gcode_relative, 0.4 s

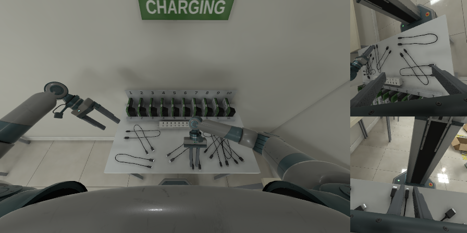R 283 -112 51, -70 2 -71, 2 100 0, 23. L 456 365 234, -15 -55 -82, 1 83 -56, 128. Base. Head 0 56. Camera 126 2 804, 56 0 -83, 0 -100 0

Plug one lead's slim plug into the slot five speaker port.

T1 G91 G1 X0.5 Y-0.6 Z-2.4
